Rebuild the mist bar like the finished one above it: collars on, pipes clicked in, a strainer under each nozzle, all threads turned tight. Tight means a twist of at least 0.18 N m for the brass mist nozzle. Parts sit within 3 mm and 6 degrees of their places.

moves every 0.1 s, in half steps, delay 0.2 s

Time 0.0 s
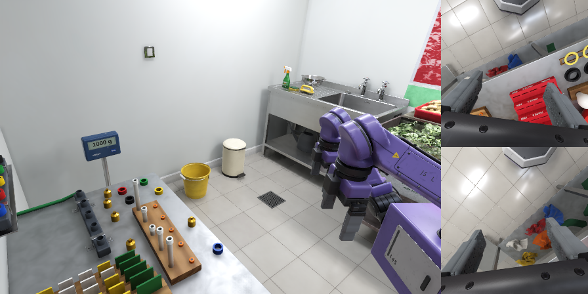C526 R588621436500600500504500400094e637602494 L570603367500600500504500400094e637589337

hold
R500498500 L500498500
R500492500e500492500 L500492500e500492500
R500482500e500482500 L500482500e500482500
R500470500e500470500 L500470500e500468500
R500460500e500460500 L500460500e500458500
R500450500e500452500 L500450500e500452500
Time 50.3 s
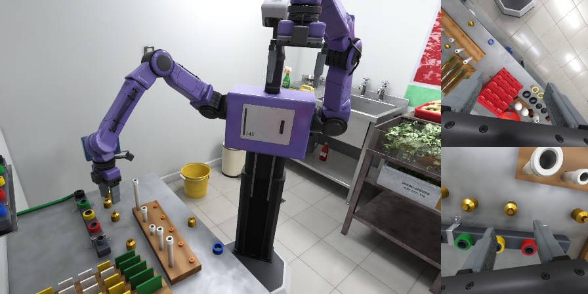C526 R409647436499600500581501441056e443537490 L541531405500600500596500472094e591517459

R629494457
R629496459
R629496459
R629496459
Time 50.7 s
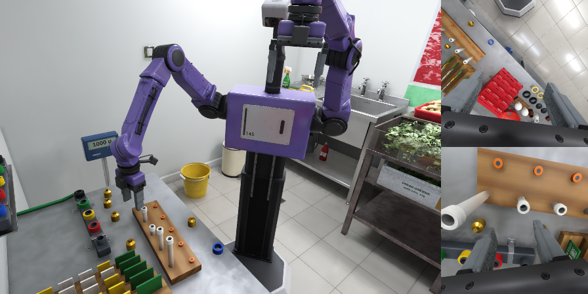C526 R431646429499600500581501441056e455531483 L542531405500600500596500472094e591517459

R629496459
R629496459
R631496459e565496473
R629496457
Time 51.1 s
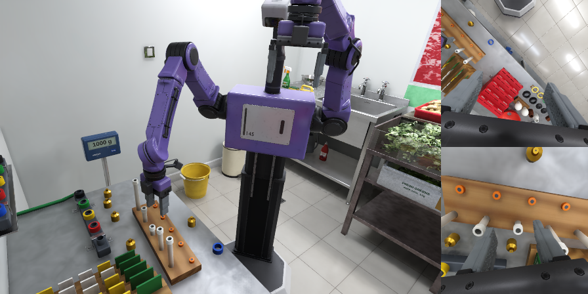C526 R454645422499600500581501441056e467528478 L542531405500600500596500472094e591517459

R629496457
R629498457
R627508459
R623524462
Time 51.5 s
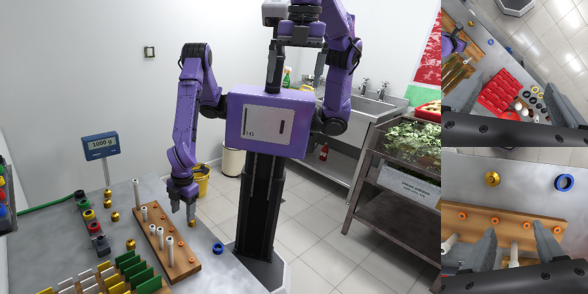C526 R476644415499600500581501441056e480528473 L542531405500600500596500472094e591517459

R607552466
R589578472e539558449
R558592481e515564450
R532588489e503560456
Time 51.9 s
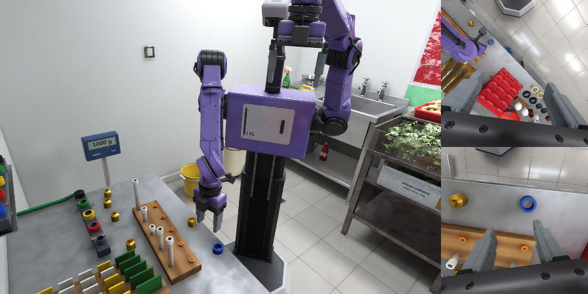C526 R497650409499600501581501441056e492532467 L542531405500600500596500472094e591517459

R510558496
R502528498
R500506500
hold
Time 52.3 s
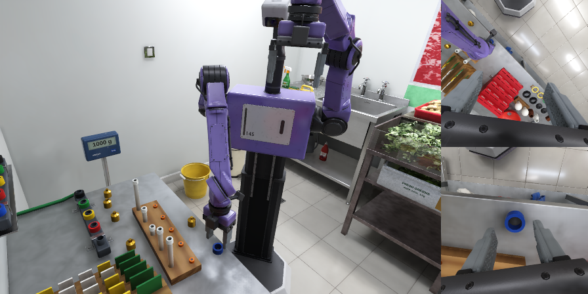C526 R503663407500600501581501441056e495542459 L541531404500600500596500472094e591517459

hold
R500520500e492514492
R500540500e488528482
R502552500e490536478
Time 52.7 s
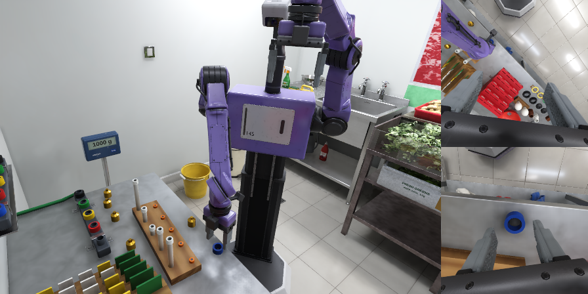C526 R503663407500600500581500441056e495543459 L542531405500600500596500472094e591517459

R502546500
R502530500
hold
hold
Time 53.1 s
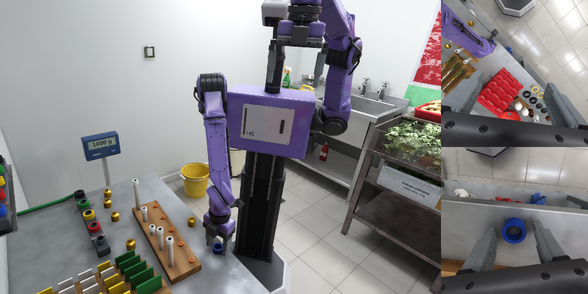C526 R503671407500600500581500441056e493548456 L541531404500600500596500472094e591517459

hold
hold
R500500500500500500476
hold
hold
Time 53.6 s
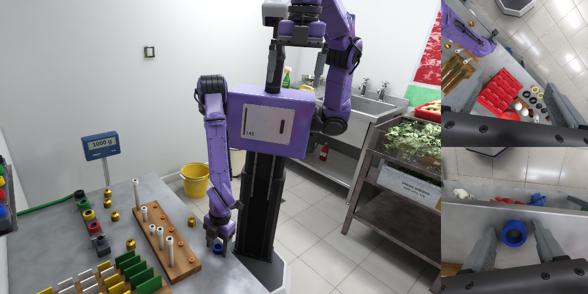C526 R503672407500600500581500441056e493549455 L542531405500600500596500472094e591517459

R500500500500500500497
R498494500
R494468502
R486438506
R462414519
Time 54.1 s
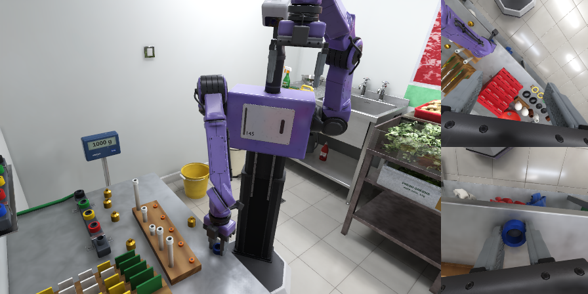C526 R503672407500600500581500441034e493549455 L542531405500600500596500472094e591517459

R435410533
R405430546
R387454554
R375476557
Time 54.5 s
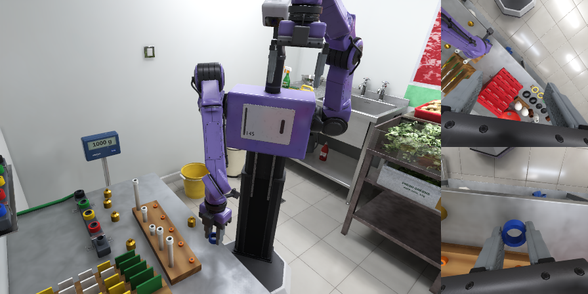C526 R498660409500600500581500441034e489539461 L542531404500600500596500472094e591517459

R373484553
R369486541e417488542
R367484527
R362484509
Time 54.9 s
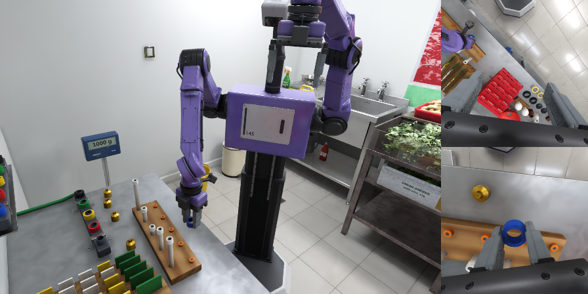C526 R477654418500600500581500441034e477532469 L541531405500600500596500472094e591517459

R362484493
R362484477
R365484467
R369484457
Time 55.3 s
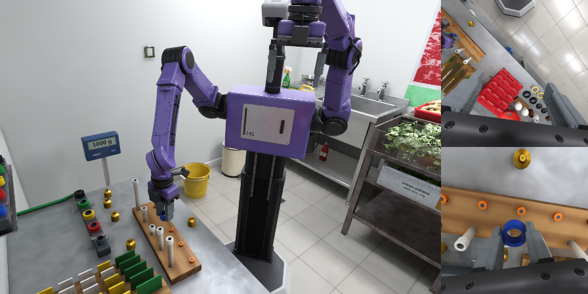C526 R454651421500600500581500441034e462533475 L542531405500600500596500472094e591517459

R371484451
R375484444
R379486440
R393488442
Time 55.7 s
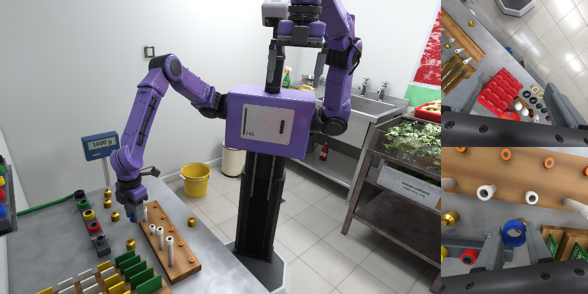C526 R431648414500600501581500441034e452540476 L542531405500600500596500472094e591517459

R411490450
R445492467
hold
hold
